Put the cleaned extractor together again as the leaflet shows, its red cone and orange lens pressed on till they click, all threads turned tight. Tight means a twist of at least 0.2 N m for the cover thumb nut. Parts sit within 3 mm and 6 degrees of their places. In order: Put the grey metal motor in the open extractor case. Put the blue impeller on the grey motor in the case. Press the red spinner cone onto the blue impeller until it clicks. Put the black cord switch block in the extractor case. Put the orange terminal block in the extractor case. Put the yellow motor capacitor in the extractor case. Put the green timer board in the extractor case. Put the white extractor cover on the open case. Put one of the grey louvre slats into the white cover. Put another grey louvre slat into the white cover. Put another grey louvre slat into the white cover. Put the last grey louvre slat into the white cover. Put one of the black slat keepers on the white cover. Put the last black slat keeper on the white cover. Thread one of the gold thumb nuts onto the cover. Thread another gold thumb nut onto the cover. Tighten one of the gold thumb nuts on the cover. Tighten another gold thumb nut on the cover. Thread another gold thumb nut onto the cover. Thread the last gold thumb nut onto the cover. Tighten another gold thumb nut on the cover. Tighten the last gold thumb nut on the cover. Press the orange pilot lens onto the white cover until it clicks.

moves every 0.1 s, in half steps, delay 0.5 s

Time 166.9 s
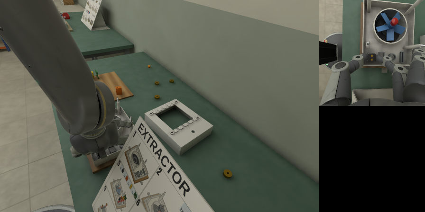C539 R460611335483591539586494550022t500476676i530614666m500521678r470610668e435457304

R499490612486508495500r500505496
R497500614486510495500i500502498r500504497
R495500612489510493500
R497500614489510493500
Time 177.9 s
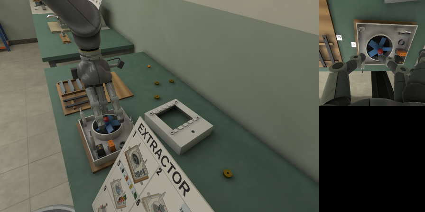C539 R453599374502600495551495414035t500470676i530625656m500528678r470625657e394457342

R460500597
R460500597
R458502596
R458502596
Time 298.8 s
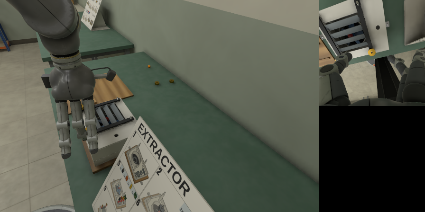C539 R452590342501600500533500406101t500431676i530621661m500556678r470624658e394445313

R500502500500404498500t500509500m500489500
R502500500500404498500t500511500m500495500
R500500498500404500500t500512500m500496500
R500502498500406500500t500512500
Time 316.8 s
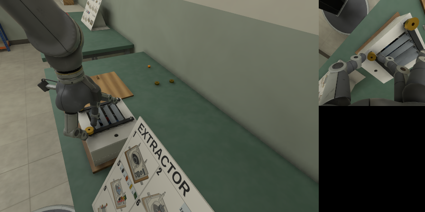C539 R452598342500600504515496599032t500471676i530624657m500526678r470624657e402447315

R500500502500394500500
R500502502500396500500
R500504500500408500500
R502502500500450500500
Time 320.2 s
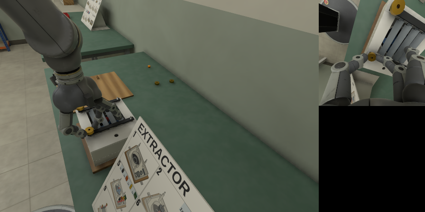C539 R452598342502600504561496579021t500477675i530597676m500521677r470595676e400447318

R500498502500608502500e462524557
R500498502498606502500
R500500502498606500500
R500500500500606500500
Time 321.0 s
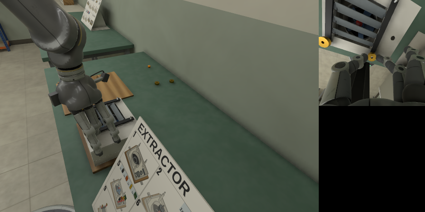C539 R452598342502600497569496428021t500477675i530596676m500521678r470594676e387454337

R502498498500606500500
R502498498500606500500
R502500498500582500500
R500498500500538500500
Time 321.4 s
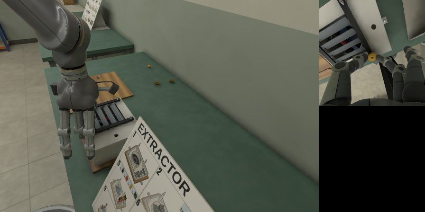C539 R452598342499600496495496400021t500477675i530596676m500521678r470594676e379463351

hold
hold
R500498500500500500500
hold
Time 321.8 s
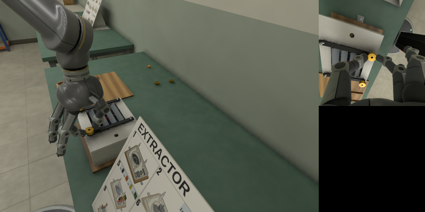C539 R452598342497600497425496434021t500477675i530596676m500521678r470594676e373477364

R500498498500496500500t500506498m500490497
R500498500500488500500t500501500m500499500
R500496500500462500500t500498500m500501500
R500496500500426500500t500497500m500503500
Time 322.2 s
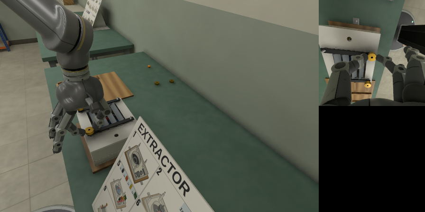C539 R452598342496600498419496441021t500477675i530596676m500521678r470594676e372480366

R500498500500402500500t500496500m500503500
R500500500500394500500
R498500498500394500500
R498500500500396500500i500514492m500502500r500514493
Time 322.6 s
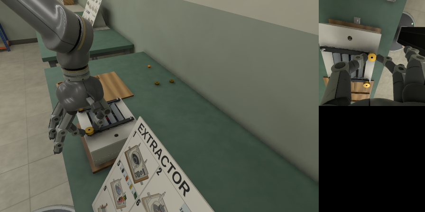C539 R452598342496600498421496438022t500477675i530596676m500522678r470594676e373479366

R498500500500396500500t500499500i500520488r500520489
R500500500500394500500t500499500i500522486r500522486
R500498498502394500500i500516489r500516489
R498498498502396500500t500499500i500510492r500512491
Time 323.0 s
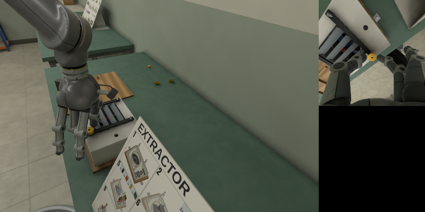C539 R452598342498600496478496403029t500473676i530596676m500525678r470594676e376468356

R498500498500396498500i500506495r500508494
R500500500500396498500i500503497
R500500500500396500500
R500498498500396500500
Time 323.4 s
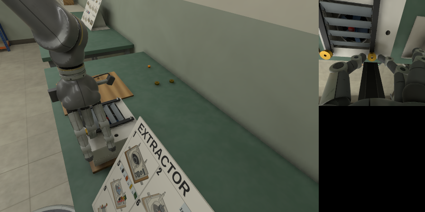C539 R452598342502600497564496423032t500472676i530616664m500527678r470614665e383457342

R500498498500396500500i500504497
R500500500500398500500e523494474
R502500500500402500500i500503497
R500500500500402502500i500501499
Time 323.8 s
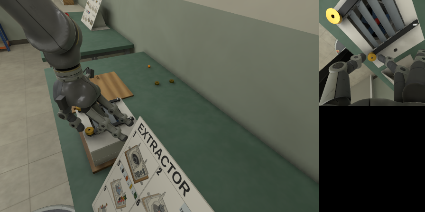C539 R452598342504600500600496493032t500471676i530623659m500527678r470624657e392450328

R500500498500400502500
R502500498502400500500
R502500500502400500500
R500500498500400500500
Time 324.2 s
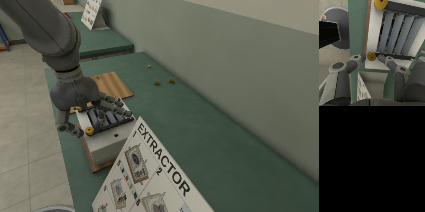C539 R452598342503600503575495567033t500471676i530624657m500527678r470624657e398447320

R500500500500400500500e510502497
R500500502500398500500
R502500500500396500500
R502500500500396500500
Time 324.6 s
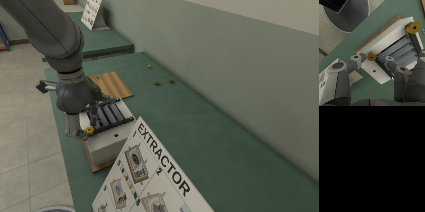C539 R452598342500600505507495600033t500471676i530625657m500527678r470624657e402447315

R500500500502394500500
R500502500502394500500
R500502500500406500500
R500502500500446500500
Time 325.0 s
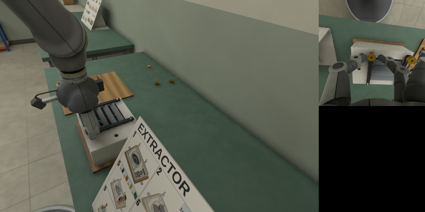C539 R452598342497600503435495576033t500471676i530625657m500527678r470624657e405447314

R500500502500482500500
R500500500
hold
Rt500505500m500494500
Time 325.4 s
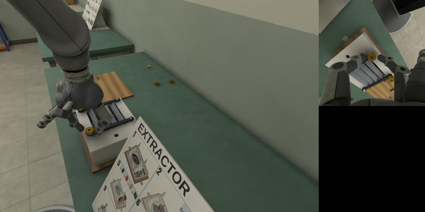C539 R452598342495600501401495514033t500471676i530625657m500527678r470624657e408447312

hold
hold
Rt500505500m500496500
Rt500501500m500497499
Rt500505498i500497503m500491497r500499501
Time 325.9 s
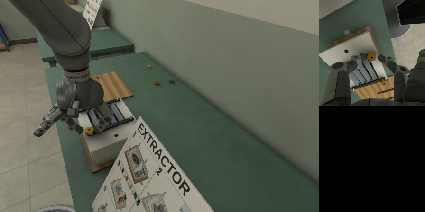C539 R452598342495600500401495489033t500471676i530625657m500527678r470624657e409447312

Rt500510496i500493506m500484494r500495504
Rt500513495i500493506m500480492r500491508
R500500502500510500500i500493506
R500500502500550500500t500513495i500492506m500480492r500492506e491500509
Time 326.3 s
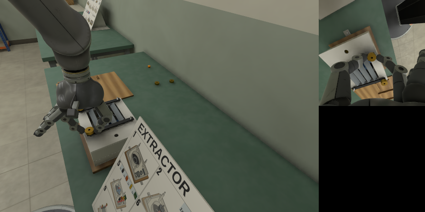C539 R452598342495600500401495490025t500474676i530625657m500523679r470624657e409447312

R502498502500588500500i500492506m500480492r500492506
R502498502500604500500i500492506r500492506
R502498500500606500500i500492505r500492505
R500498500500604500500r500496502
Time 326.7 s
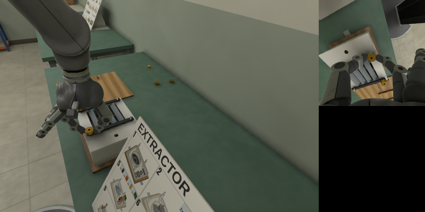C539 R452598341495600500401495491022t500475676i530619662m500520678r470618662e409447312

R502498500500604500500i500497502
R502498500500604500500i500496502r500496502
R500498498498602500500i500496502r500494503e481498512
R500498498498600500500i500497501r500493504
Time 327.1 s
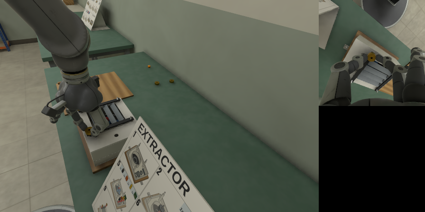C539 R452598342496600502416495554021t500476675i530611668m500520678r470610669e407447314

R500500500500598500500t500512496i500497501m500479492r500494503
R500498498500598500500i500496502r500495502
R500498498498600500500i500495503
R500500500498602500500i500495502r500497501e477504526
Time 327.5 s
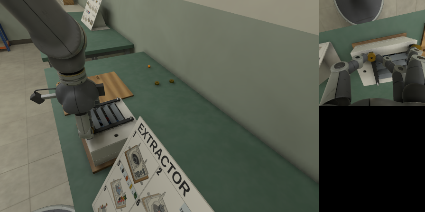C539 R452598342498600505479495598021t500476675i530604672m500520678r470605672e405447314

R500498498500602500500
R500498498500602500500
R500500498500604500500e470512539
R498498500500606500500
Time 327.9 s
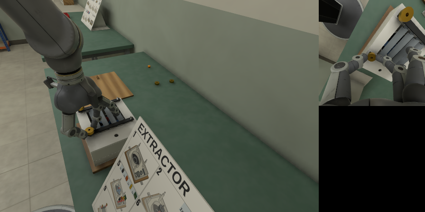C539 R452598342502600504552495585021t500476675i530600674m500520678r470597675e401447317

R498498500498606500500t500512496i500499500m500481492
R500500500498608502500
R498500500500608502500
R498498500500606500500
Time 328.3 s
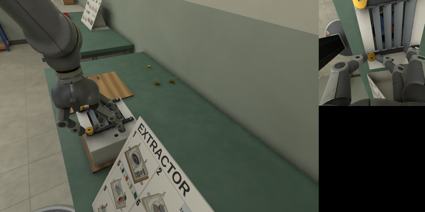C539 R452598342504600502597496522021t500476675i530595676m500520678r470595676e396448323

R498498500500606500500e457542568
R500500502498606500500
R500500502498606500500
R500498500500606500500t500511497m500481493
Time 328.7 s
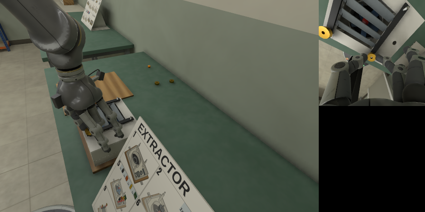C539 R452598342503600498582496443021t500476675i530594676m500520678r470595676e389452334

R500498500500606500500
R500498500500606500500
R500498500500606500500
R502500498500582500500t500510497m500482493
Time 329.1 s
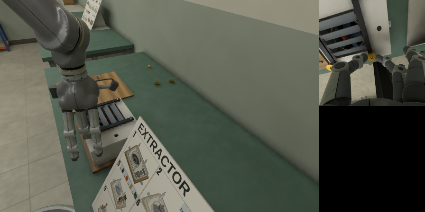C539 R452598342500600495515495401021t500476675i530594676m500520678r470595676e380462349

R502500500500538500500t500508497m500484494
R502500498500508500500m500485494
Rt500507497
Rt500505498m500488495r500499501
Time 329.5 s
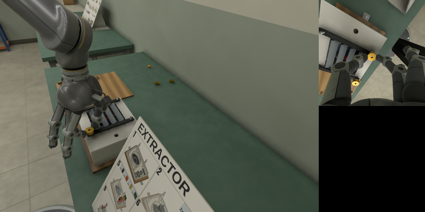C539 R452598342497600497438496422021t500477676i530594676m500520678r470595676e374474362

R502498498500494502500t500503499m500493498r500499500
R502498498500488500500t500500501m500499500r500500499
R502498500500464500500t500499500m500501500r500501500
R500498500500430500500t500497500m500502500r500501500
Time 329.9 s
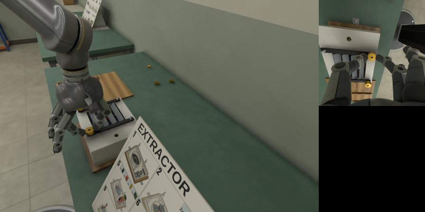C539 R452598342496600498419496442021t500477676i530594676m500521678r470595676e372481367

R500500498500408500500t500496500m500503500
R500500498500402500500t500495500i500509496m500504499r500508496
R498498500500402500500t500497500i500516492r500517491
R498498502500402498500i500521488r500519489
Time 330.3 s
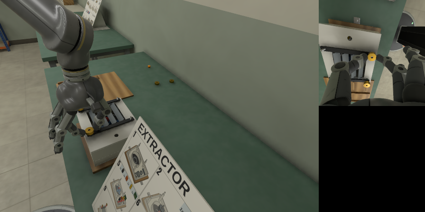C539 R452598342496600498423496436023t500476676i530594676m500522679r470594676e373480366

R498500500500402498500i500519487m500501500r500516489
R498500500500404500500i500514490r500511492
R500500500500404500500i500510492r500510492
R500500500500404500500r500507494
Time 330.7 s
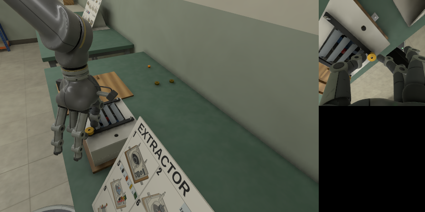C539 R453598342498600496481496402030t500472676i530598674m500526678r470599674e376470358

R498498498500404500500
R498498498502404500500
R500500498502404500500r500503497
R500500498500404500500
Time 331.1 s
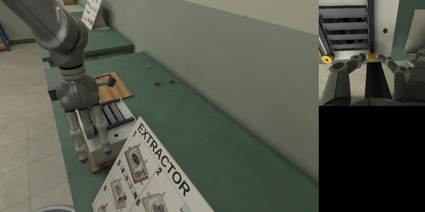C539 R452598342502600496554496416033t500471676i530621660m500527678r470619662e382459345

R500500500500404500500
R500500500500404498500
R500502498502406496500
R500504498504412496500r500504496
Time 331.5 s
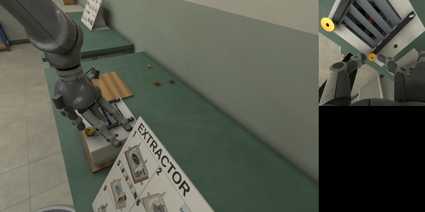C539 R452598342504600499597496475033t500471676i530624657m500527678r470621660e390451331

R500506496504426496500
R500504498504460496500
R500500500502488498500r500505496
hold
